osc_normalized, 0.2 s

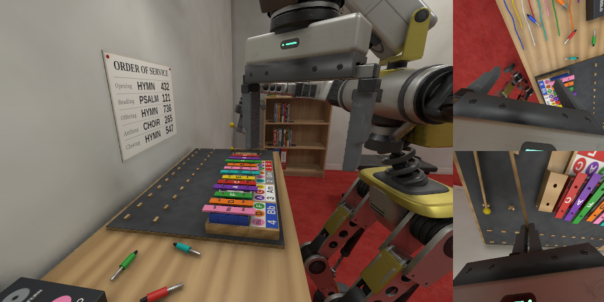R 428 -400 163, 27 6 -96, -21 98 0, 6. L 425 344 284, 0 0 -100, 71 -71 0, 110. Base. Camera 508 571 351, -1 -96 -29, -100 2 -3

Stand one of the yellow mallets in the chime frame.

[-0.007, 0.127, 0.153, 0.157, -0.439, 0.311, 1.00, 0.000, 0.000, 0.000, 0.000, 0.000, 0.000, -1.00, 0.000, 0.000, 0.000]
